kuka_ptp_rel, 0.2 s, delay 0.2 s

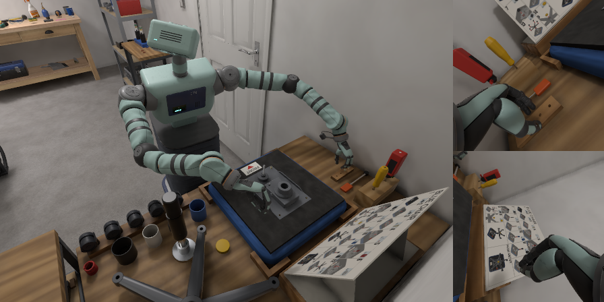R joints 86 23 -37 59 56 -44 0, 787 15 244, 57 11 -81, 53 71 47, 0, tips 10 36 103, 18 41 105, 3 42 105. L joints 64 80 -66 57 118 -39 4, 628 557 61, -1 -8 -100, -99 -12 2, 20, tips 12 -22 104, 20 -55 105, 5 -54 105. Torso joints 123. Base. Camera 1144 -261 839, -70 32 -64, 44 90 -3

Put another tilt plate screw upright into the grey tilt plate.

R: GRIP(0.2)
L: PTP_REL {A1 -0.05, A2 -1.13, A3 0.51, A4 -2.41, A5 0.59, A6 -0.50, A7 -1.19}
L: GRIP(17.8)
L: SET_middle({middle_x 0.5, middle_y -1.2, middle_z -0.2})
